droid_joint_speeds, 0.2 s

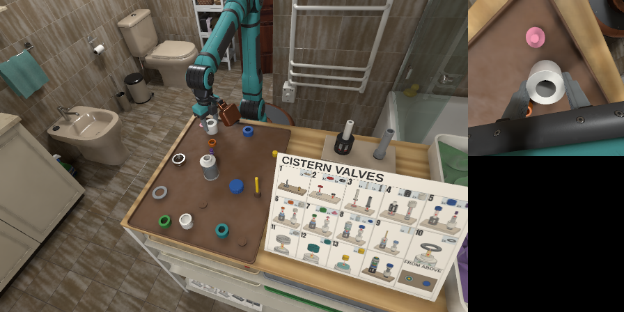R joints 31 -10 114 0 76 -70, 476 -245 40, 0 0 -100, -64 77 0, 49. Base. Camera 1304 -191 737, -67 2 -74, 15 98 -11

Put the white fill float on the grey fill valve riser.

[0.00, -0.02, -0.09, 0.00, 0.12, 0.00, 0.64, 0.000, 0.000, 0.00]
